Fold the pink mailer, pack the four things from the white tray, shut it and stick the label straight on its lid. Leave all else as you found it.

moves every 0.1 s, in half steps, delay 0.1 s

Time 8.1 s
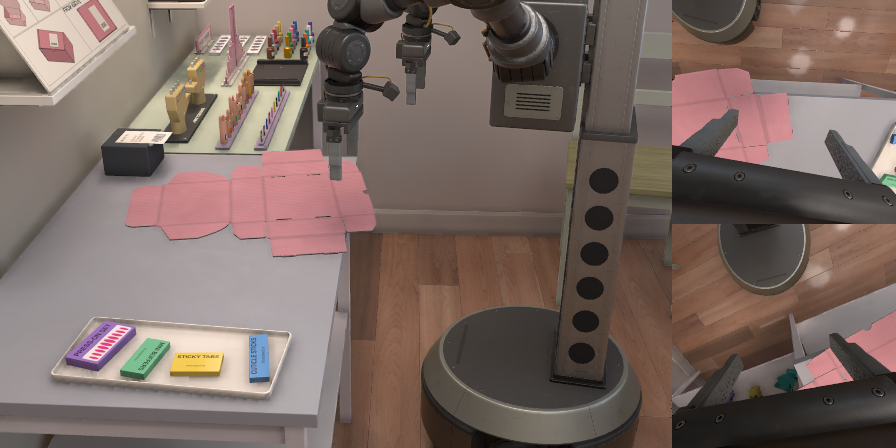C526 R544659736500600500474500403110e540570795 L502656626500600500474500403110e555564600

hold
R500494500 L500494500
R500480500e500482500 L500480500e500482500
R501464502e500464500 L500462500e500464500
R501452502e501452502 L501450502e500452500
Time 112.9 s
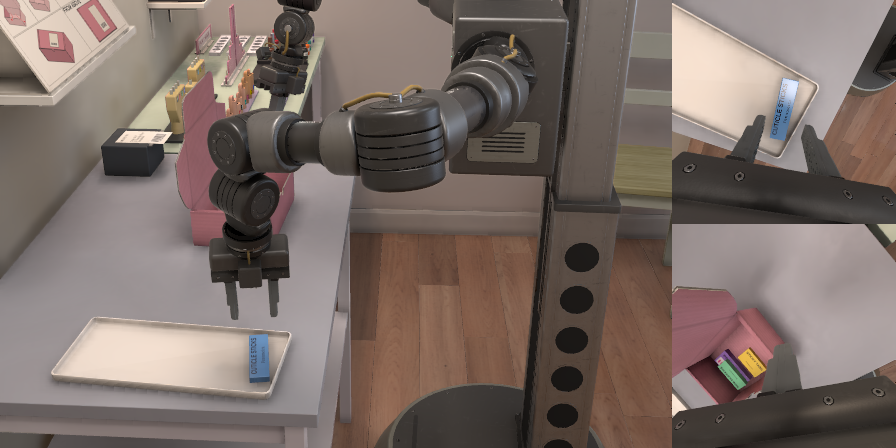C526 R463665703474596486556526579000e506582766 L467677534499598518600499509047e518592491

hold
L500536500500500500497
L500570503
L501578502
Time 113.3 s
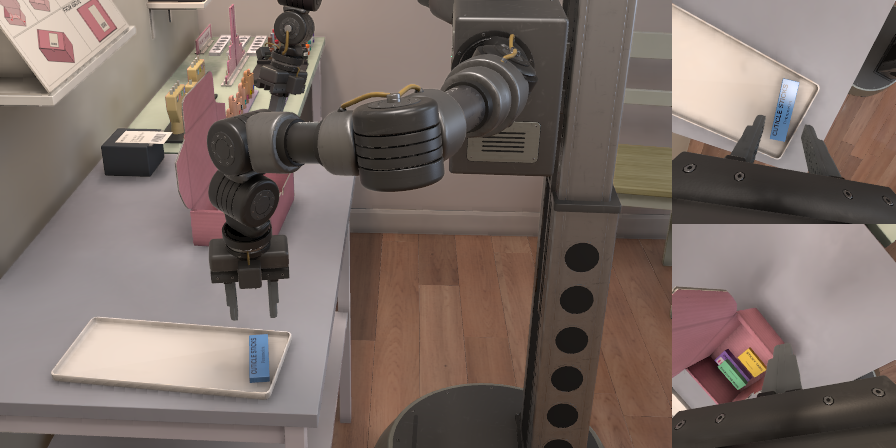C526 R463665703474596486556526579000e506582766 L467684534500598517600499509044e516595491

L500566500500500503497e491532504
L500552500e496534501
L501542502501500502497
L501524502
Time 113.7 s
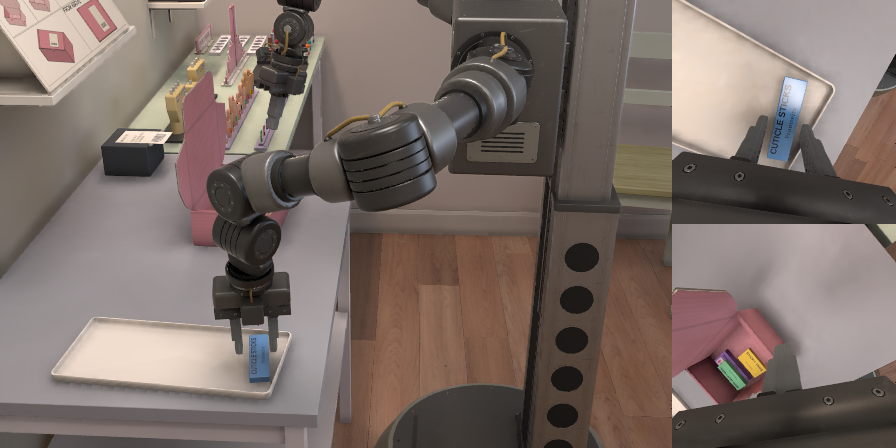C526 R463665703474596486556526579000e506582766 L467695534499599517600499509038e514601492

L503508500500500500497
hold
L503500500500500500497
hold
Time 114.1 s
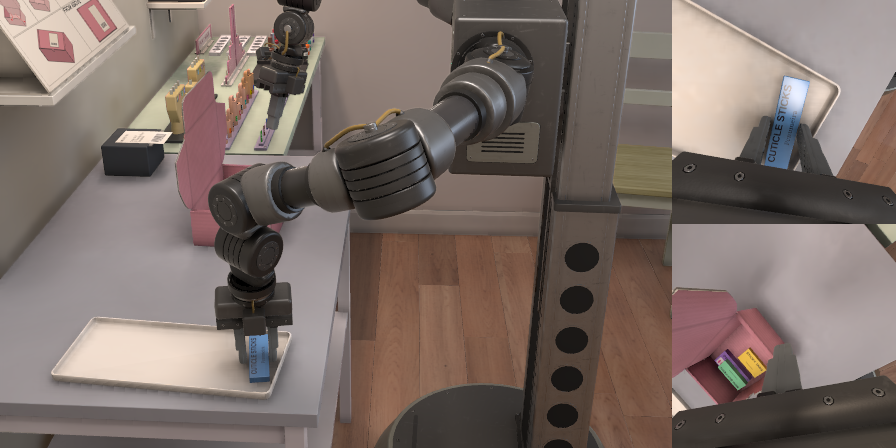C526 R463665703474596486556526579000e506582766 L468697534499598517600499509032e514601492

L502500499500500500497
hold
L500500500500500500497
hold
hold
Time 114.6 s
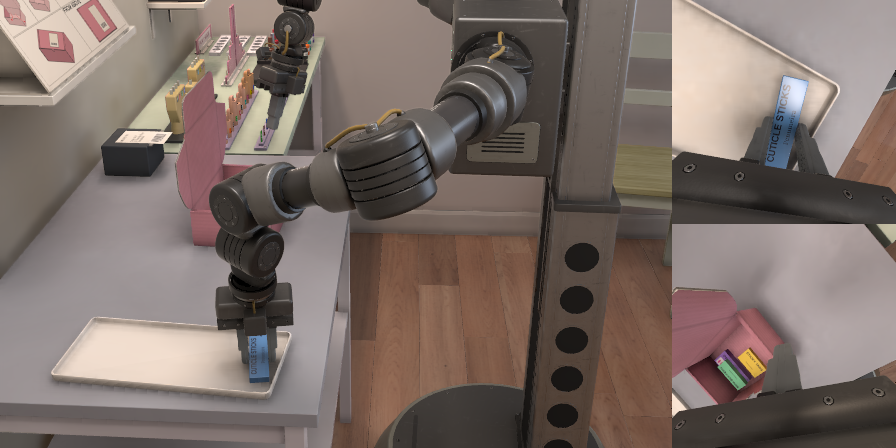C526 R463665703474596486556526579000e506582766 L468697534499598517600499509029e514601492

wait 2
L500460500
L501420502
L501404504
L499410513500498500500
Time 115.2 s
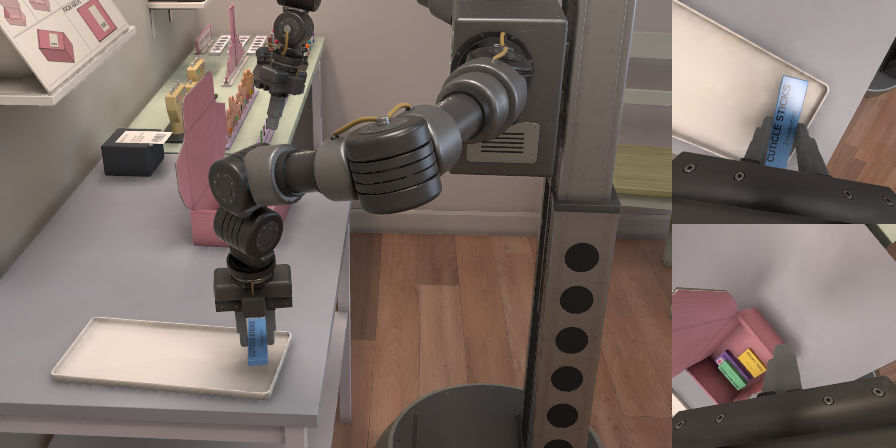C526 R463665703474596486556526579000e506582766 L468682535498598518600500509029e517598490

L495428528499490498500
L491446546499480498500
L485468569500468500500e461476525
L484484588500458500500e447472535
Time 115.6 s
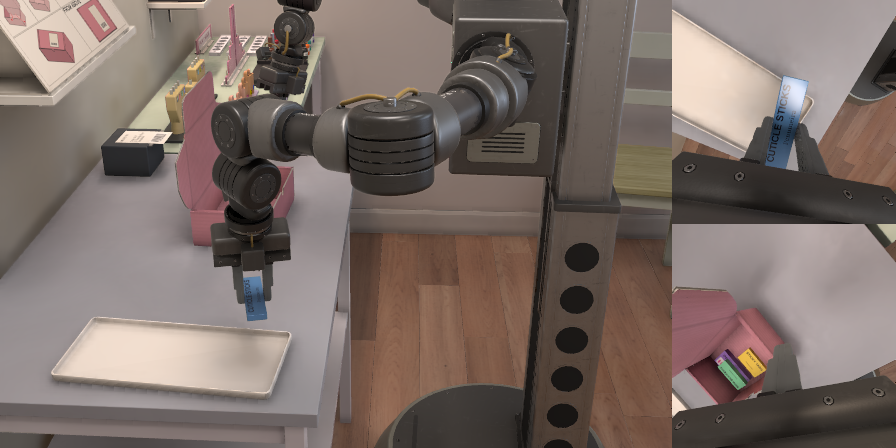C526 R463665703474596486556526579000e506582766 L466672544496598517597500523029e513593493

L482492599500452500500
L481496604500452500500
L481500604502452499500
L483500603502452499500
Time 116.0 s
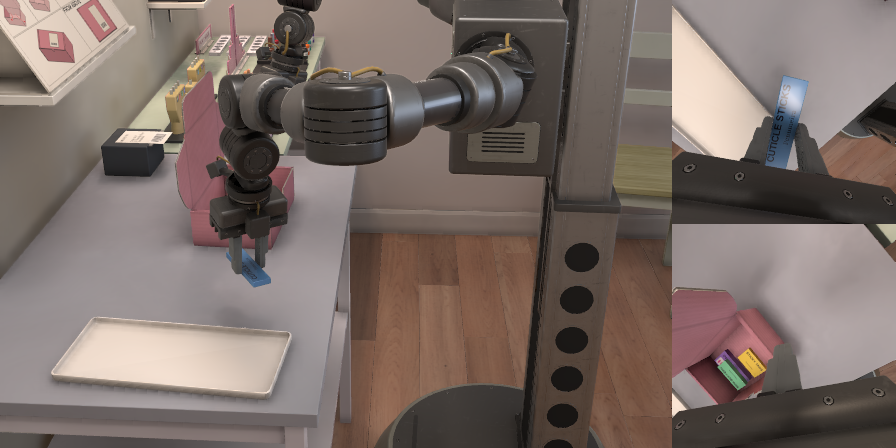C526 R463665703474596486556526579000e506582766 L462671565491599514584499554029e498588505

L483500603501452502500
L483500603501452502500e426480592
L481498604500454500500e429480600
L481498602500454500500e434486608
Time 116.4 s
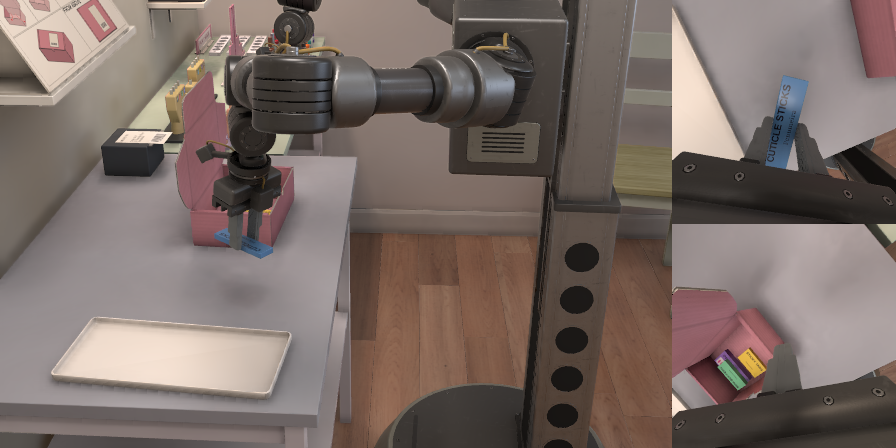C526 R463665703474596486556526579000e506582765 L458671587486599511561500580029e482585524

L483500603500452500500
L484500602500452500500
L485500604501452502500e460474624
L489500601501456502500e472470623
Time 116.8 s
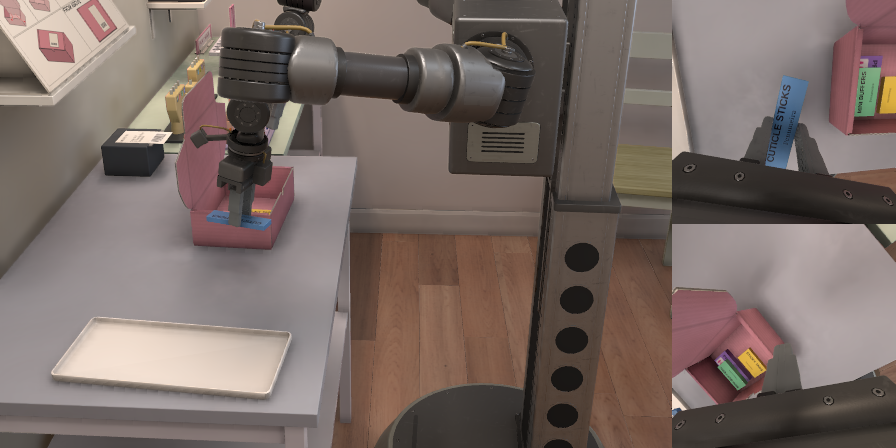C526 R463665703474596486556526579000e506582765 L455672609484599505530500595029e471582549

L490500603500468500500
L494504605500484500500
L497506606
L498506604501498502500
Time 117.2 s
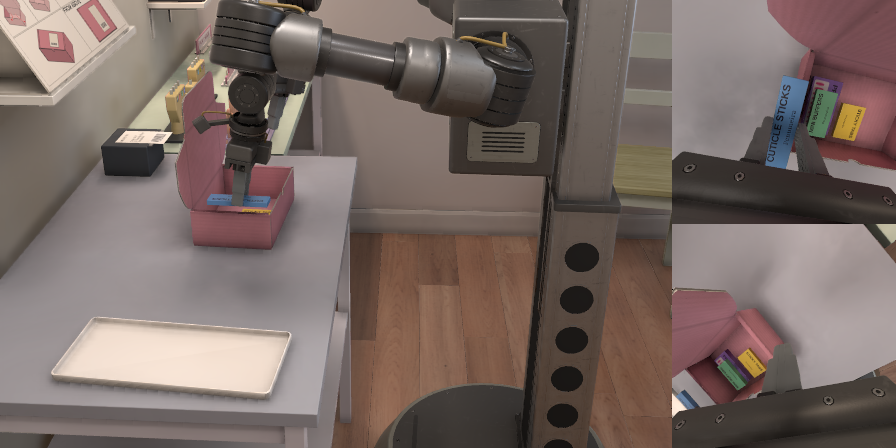C526 R463665703474596486556526579000e506582766 L453672631483599503515500599029e467581574

L501508602
L504508605
L502508606e517508606
L504508598
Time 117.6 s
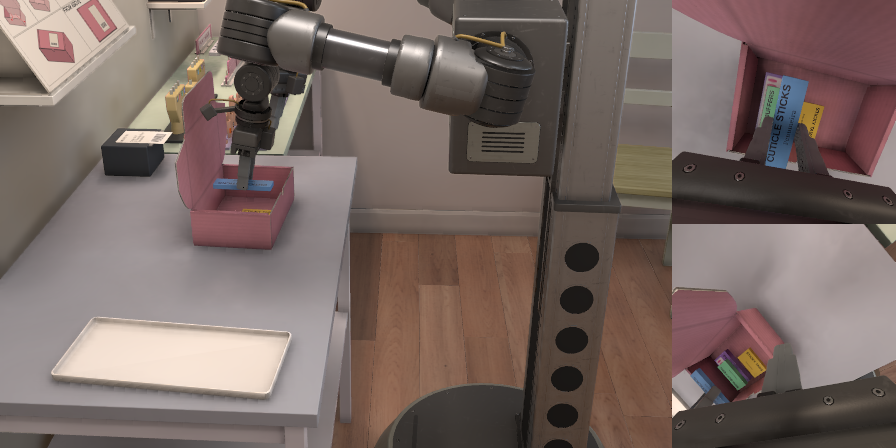C526 R463665703474596486556526579000e506582765 L453674653483599503514500599029e469584595

L502504562
hold
hold
hold
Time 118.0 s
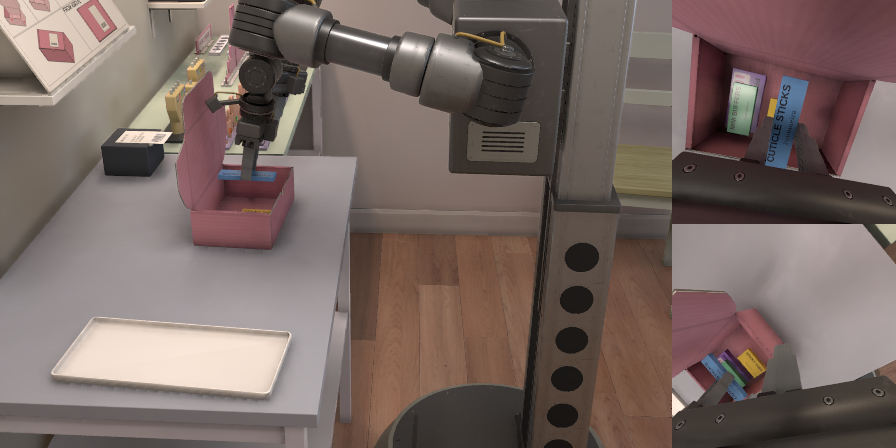C526 R463665703474596486556526579000e506582766 L453675661483598503515500599029e471585603

hold
hold
L500500503
hold
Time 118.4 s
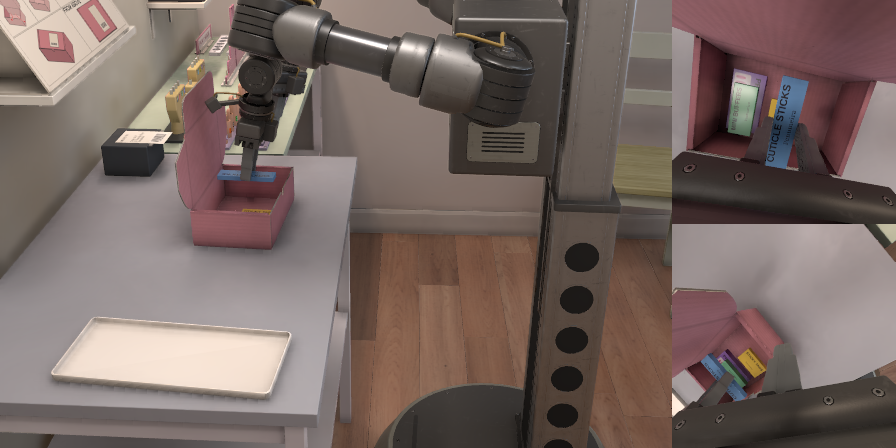C526 R463665703474596486556526579000e506582766 L453675662483598503515500599029e471585603

hold
hold
hold
L500534500
L500570500
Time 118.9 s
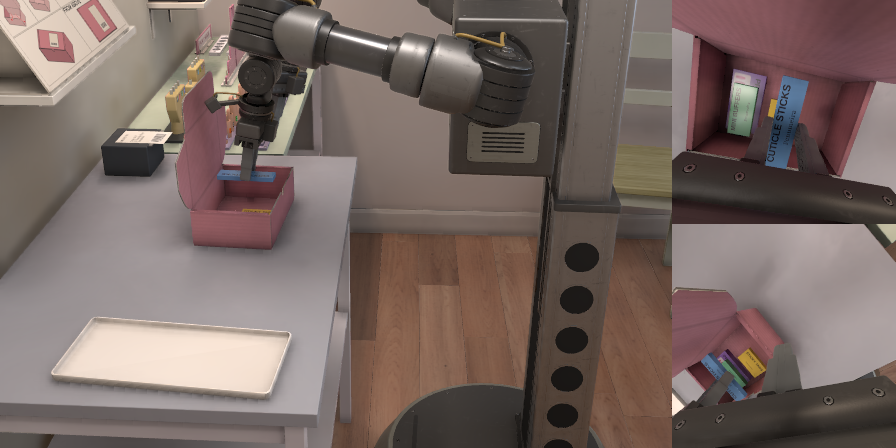C526 R463665703474596486556526579000e506582766 L453675662482598503515499599029e470587603

L500582500
L499570498
L500552500
L503532500
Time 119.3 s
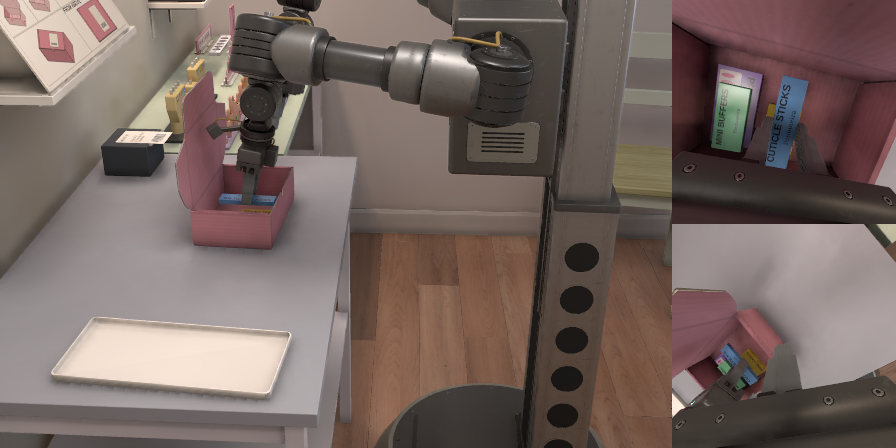C526 R463665703475596486556526579000e506582766 L453691661483598503514500599029e470597605

L503516500
hold
L499500498
hold
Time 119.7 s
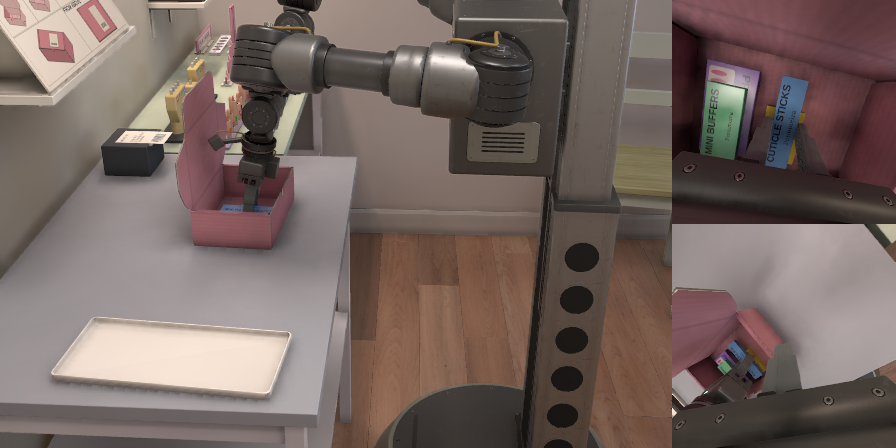C526 R463665703474596486556526579000e506582766 L453694661483598503515500599029e470599605

hold
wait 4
R498460487500518503500 L499498498500500500508
R495418472498538504500 L499492498
R495396462497546507500e494416450 L500452497
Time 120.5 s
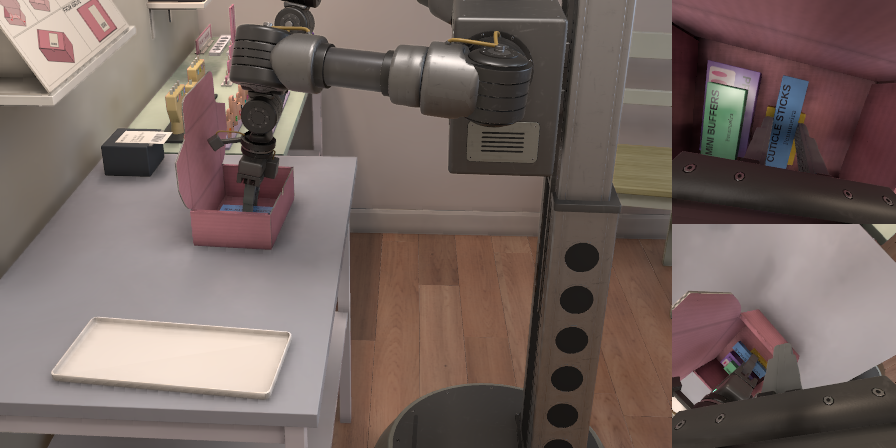C526 R462657701471595489565528570000e505576762 L453694662483598503515500599037e469598605

R496400463497546507500e503400442 L502412496500500500517
R496400466498548504500e513386432 L500396490500502500500
R497402468498548504500e519392427 L499406478501504502500
R491406467496548505500e525402425 L495432447503512508500
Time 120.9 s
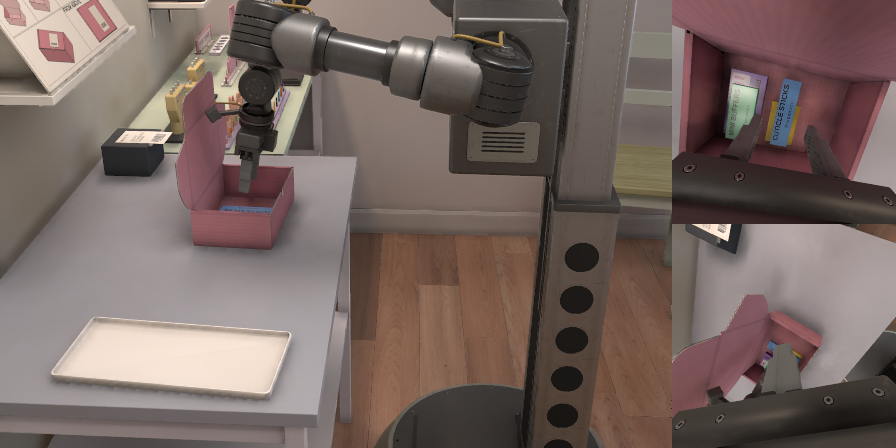C526 R462636694465594498584532544000e507554749 L453675659482598504516499599054e470585600

R484416464495546503500e524416427 L491458418506522515500
R471436459490538497500 L490474399507528520500
R457462457486530490500 L489480395508528519500e498476369
R443484457481524484500 L486480394508528519500
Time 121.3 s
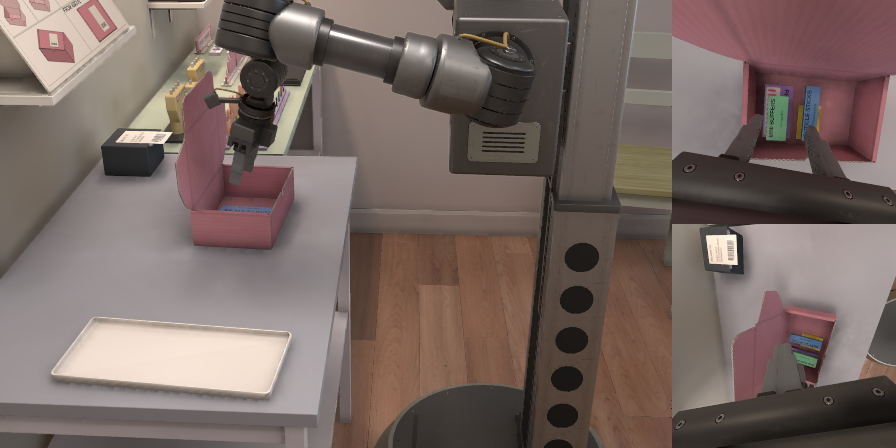C526 R456622685467594502593532516000e509543736 L451667640471595513534498594054e468578576

R433496457477522482500 L486480397507528520500
R429502452476520480500 L474482405508530519500
R430502449477520482500 L459484419510534517500
R428502451476520483500 L437484439513542515500
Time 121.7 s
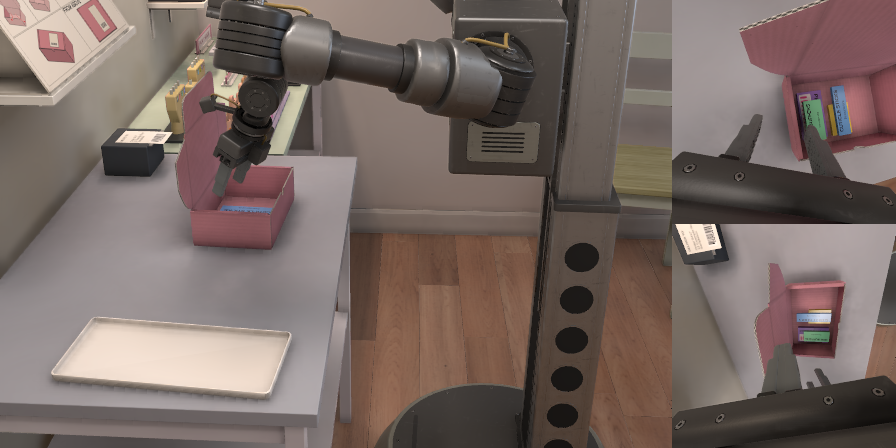C526 R442621675481598490598519497000e500549726 L446663620462589526554498584054e473580545

R432502455477520485500 L417484456513550515500
R457502474486512490500 L407486466516552516500e536540413
R484500492 L409486472516548516500
R500498503498502501500 L443488482510532510500
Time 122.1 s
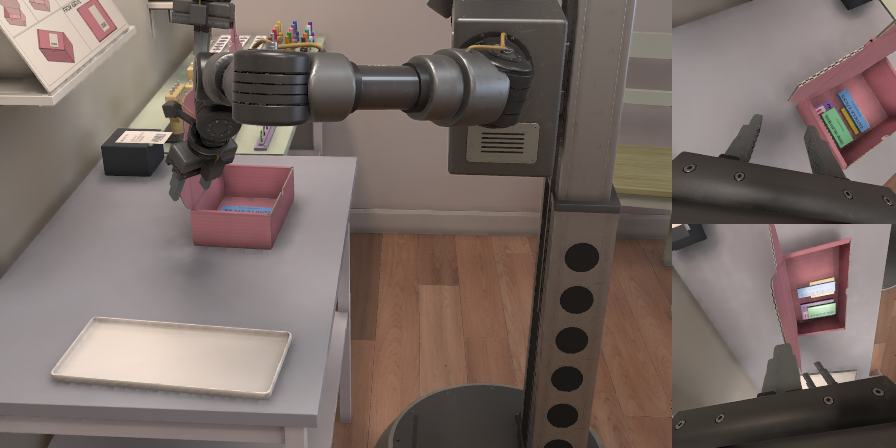C526 R432622669488597481599510486000e495554717 L427661612467581548580497560054e480588526

hold
L500498503501502502500
hold
hold
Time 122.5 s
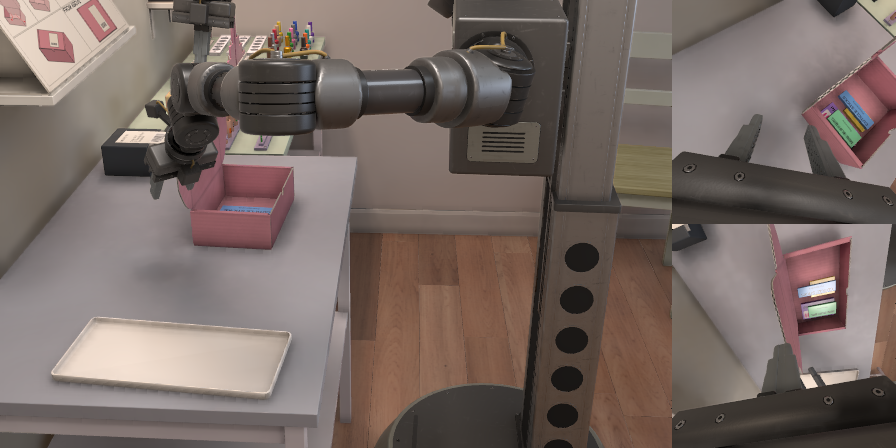C526 R433622669487597481598510485000e495554717 L425660611468579552583498555054e480589524

hold
hold
hold
R501498502 L502500503
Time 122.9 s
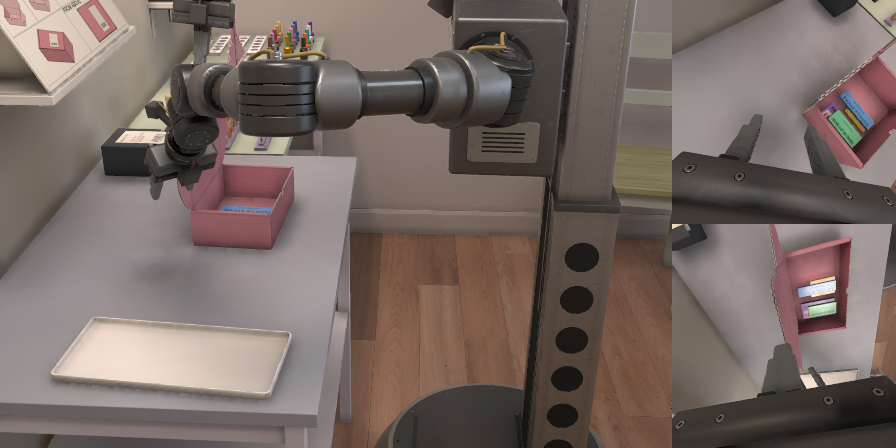C526 R433622669487597481598510486000e495554717 L425660611468579552583498555054e480589524

hold
hold
hold
R502514499
R503528498
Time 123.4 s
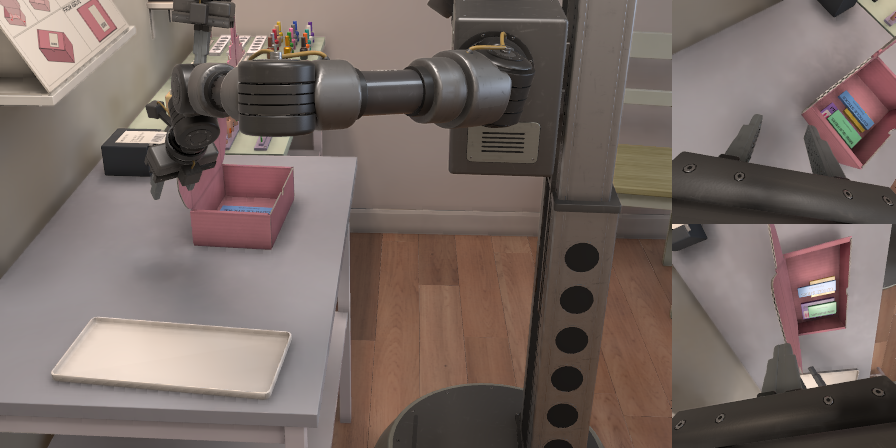C526 R433622669487597481598510486000e494555718 L425660611468579552583498555054e480589525

R502528499
R502518499500498500500
R515512497
R529514496e505496521
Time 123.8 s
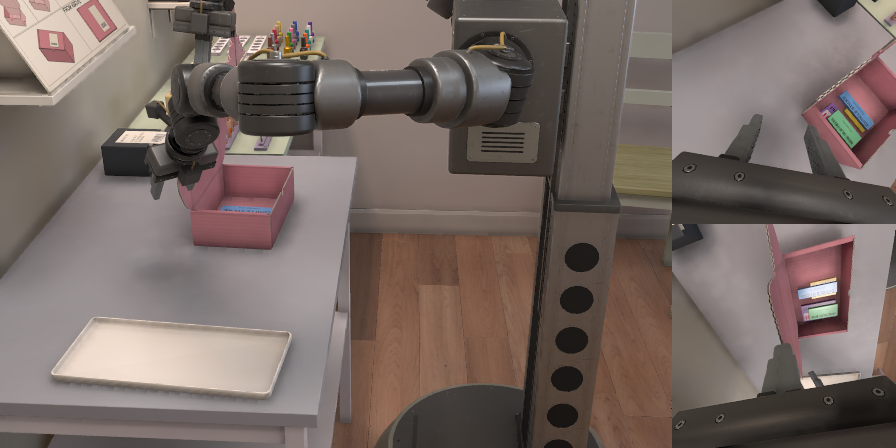C526 R433626669487597481598510486000e494557720 L425660611468579552583498555054e480589525

R538518495501500502500
R543524494501500504500
R551532493502500513500
R560542492505500524500
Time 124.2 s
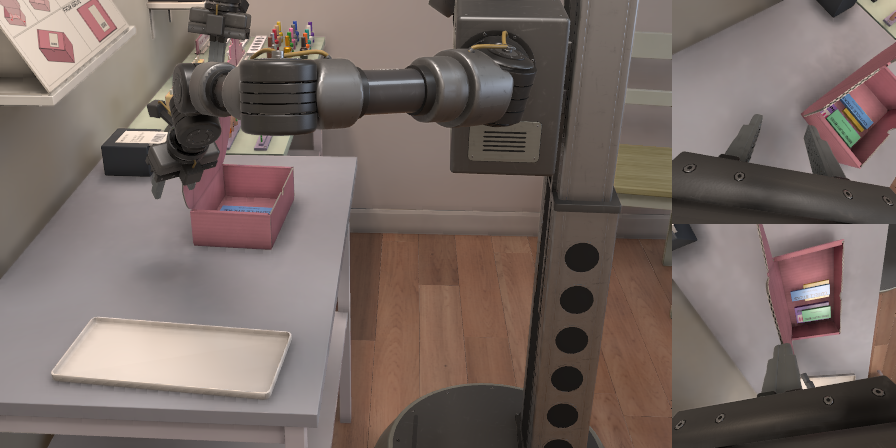C526 R442627668483597481598515486000e496555728 L426659611468579552583498555054e480589525

R559556493505500528500
R551564493504500529500
R535566494502500520500
R527564496501498509500e486524498
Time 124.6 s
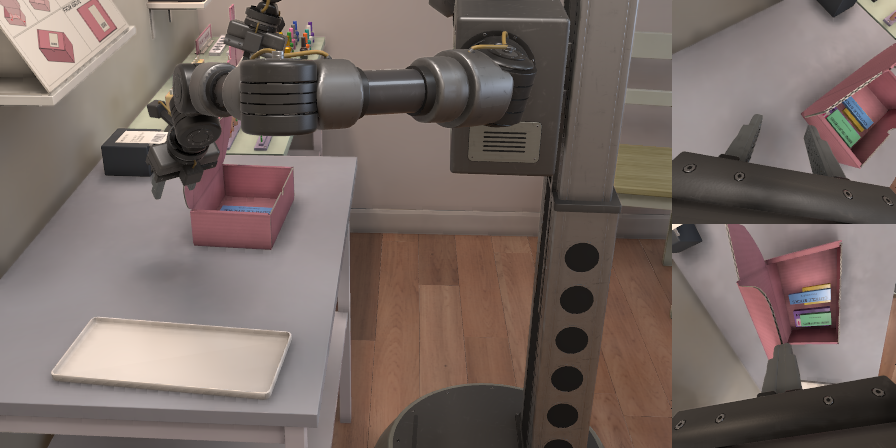C526 R454637666463592485593535487000e496558733 L425660611468579552583498555054e480589525

R513562498
R504548499500500500500
R496490501
R493430505500498497500
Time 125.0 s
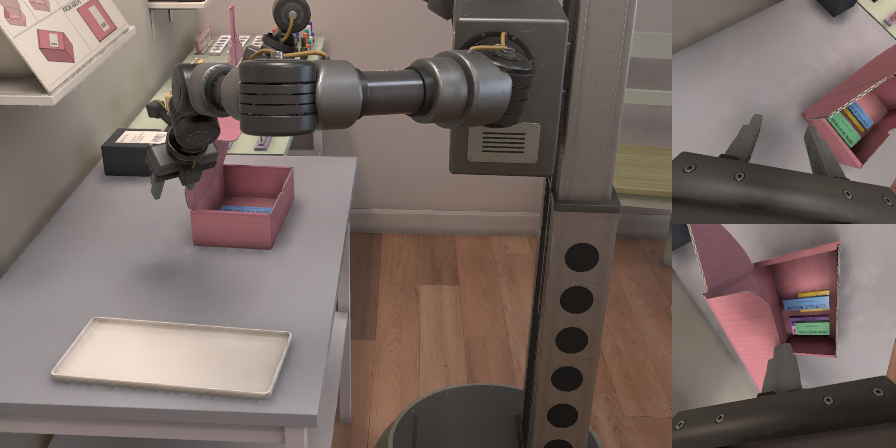C526 R456647666461591485592537487000e494562733 L425660611468579552583498555054e480589525

R495408521504488499500
R500422542512474504500e544452535
R504446571520456511500e551466557
R505468597526440513500e554482579
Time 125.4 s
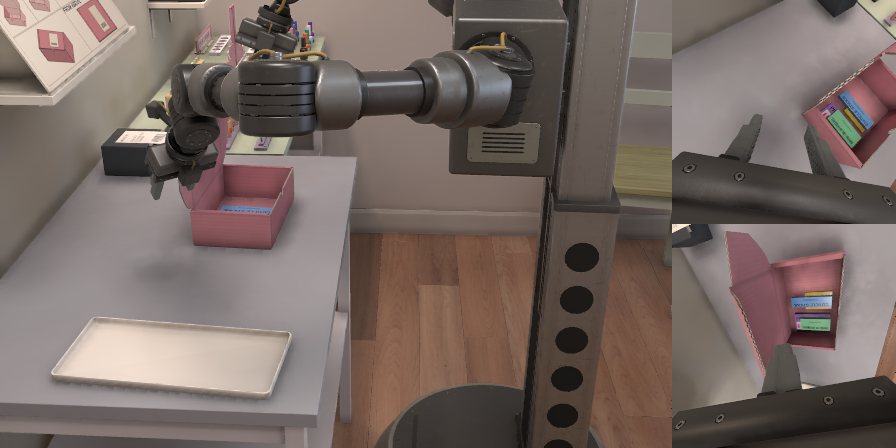C526 R456629674461591485591540508000e504552740 L425660611468579552583498555054e480589525

R505482607530432515500
R504488603532428517540
R495508590533424523540 L503500508
R484532570533418526540 L504500517
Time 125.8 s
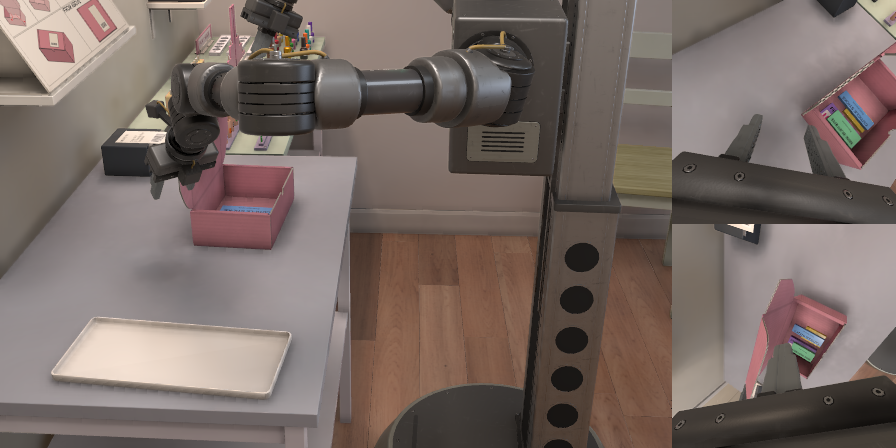C526 R456626693458589485573543553007e515554759 L425660611468579552583498555054e480589525

R471558555535412529539e519560565 L506502523
R464574545535410532500e512570558 L505502524
R460582541533408533500e511582556 L503500522
R461584538533406533500e512582551 L505498521
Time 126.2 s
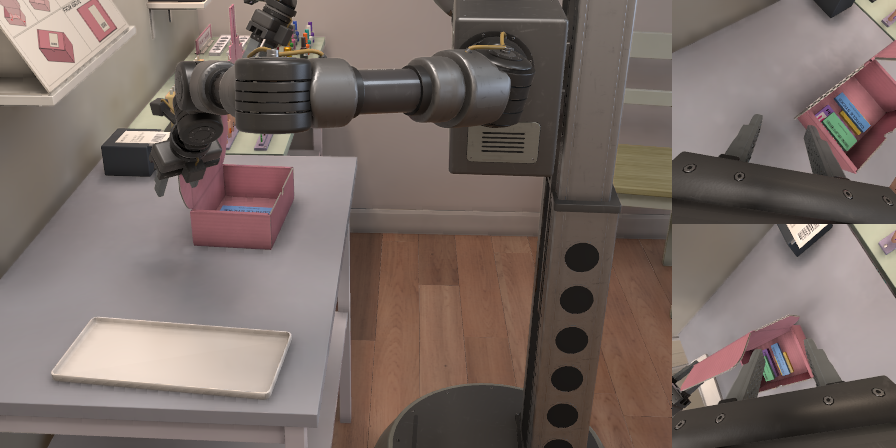C526 R450639705451584477515534593053e518569772 L426660616468579551583498555054e478589528

R462584537533406533500e513576542 L505500514
R464578528530412532500e504566527
R467562499524430527500
R474544470518450519500
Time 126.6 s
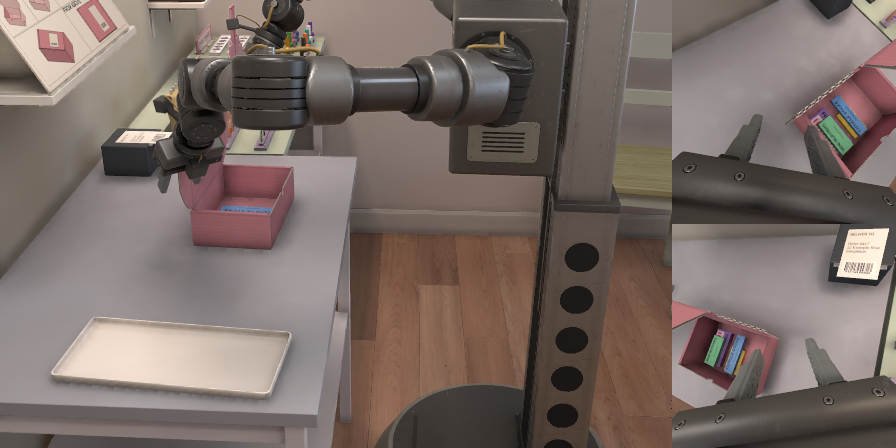C526 R442656712452580464450509586053e518582777 L427660618468579551583498555054e478589529

R485520469509474509500 L500500497501500502500
R495506486502492503500
hold
R503500500
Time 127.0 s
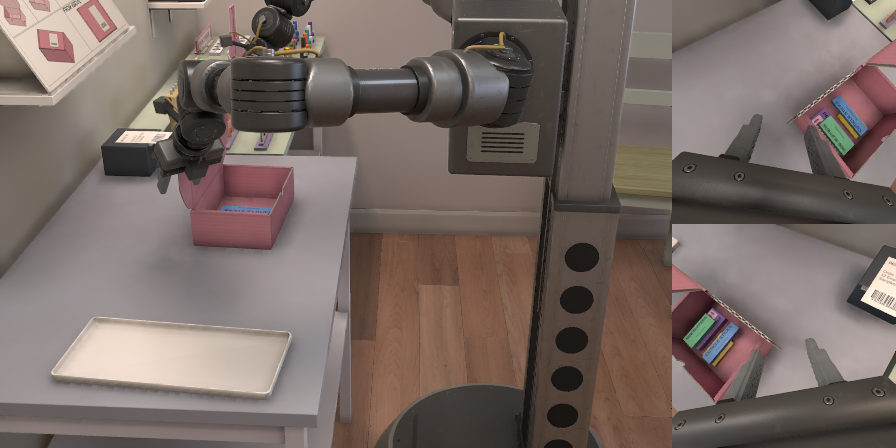C526 R439660707453579461436500577053e515584775 L427660618467579552583498555054e478589529

hold
hold
L498500497
R499500498
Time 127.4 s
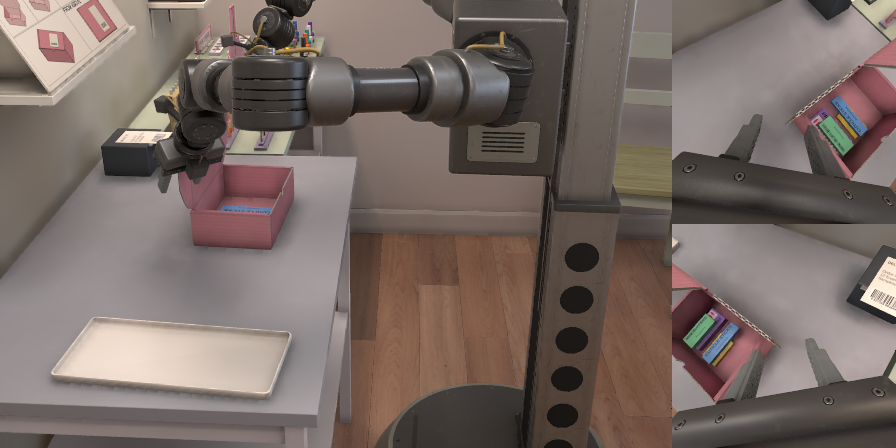C526 R439660707453579461436500577053e514584775 L427660618467579552583498555054e478589529

hold
hold
hold
R503498498 L500500500498500501500
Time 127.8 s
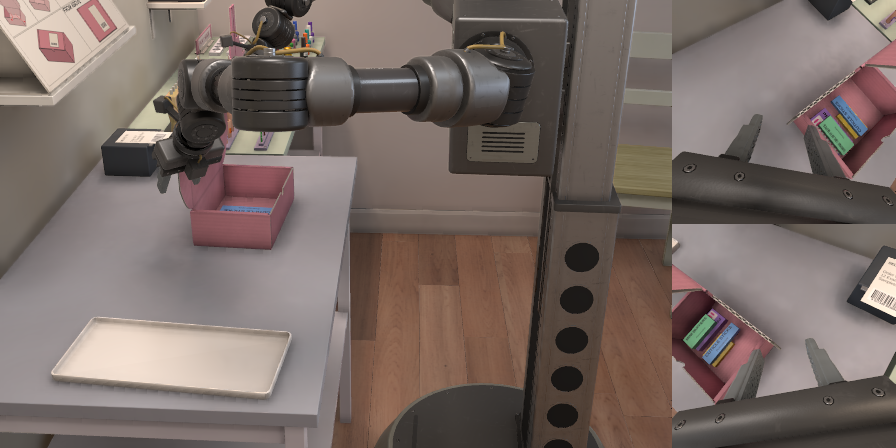C526 R439660707453579461436500577053e514584775 L427660618467579552583498555054e478589529

R505498497501500502500 L501500502500500503500
R505498497501500504500
R504500495 L502502506500500503500
R494512477 L497512524
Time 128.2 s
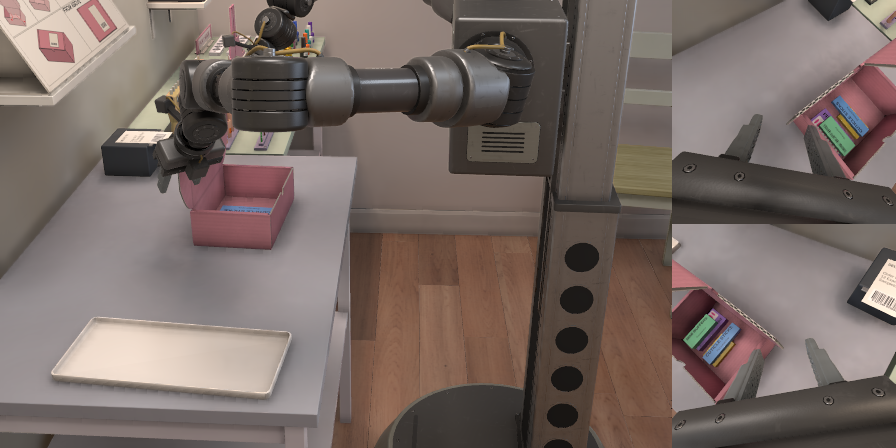C526 R440660706452578461436499577053e515584775 L427660618466579551583500555054e478589529

R484524460500500500492 L494524543501500502492
R480530458 L492530547
R483528463500500500474 L496528540500500500478
R501516470501504502500 L510516527500496500500
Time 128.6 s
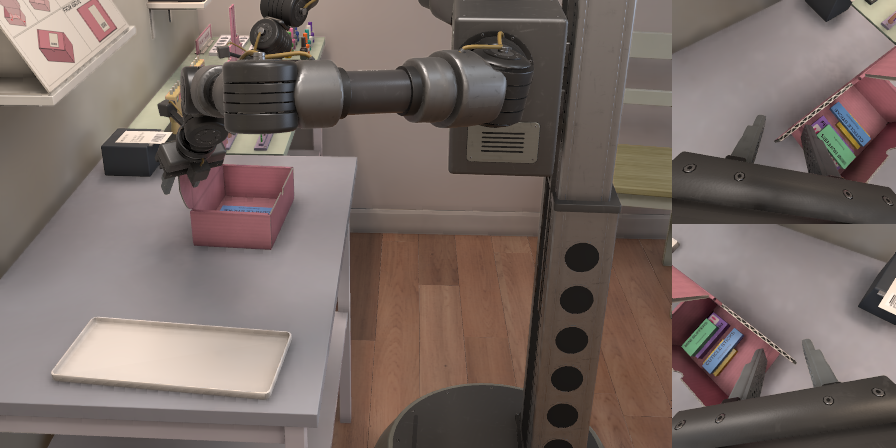C526 R437666698452579461436499577032e508587769 L425666627465578552583501555033e473593537

R517504476500508503475 L524506520500492500474
R523500474498510501500 L531502520500490500500
R520500473500512500500e487486482 L529500521500488500500
R514500482502512499497 L519500513500488500500
